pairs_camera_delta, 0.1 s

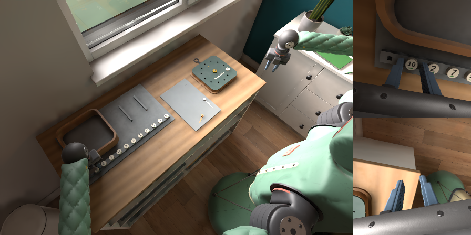R 540 -282 1162, -2 48 88, 92 36 -18, 30. L -374 235 923, -1 48 88, 74 -59 32, 33. Base. Camera 968, 1 -48 -88

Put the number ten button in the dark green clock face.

R: position x=+0 y=+0 z=+0 rotation rx=-0.1 ry=+0.0 rz=+0.0 | L: position x=+0 y=+4 z=+5 | base forward=+0 left=+0 turn_left=+0.0
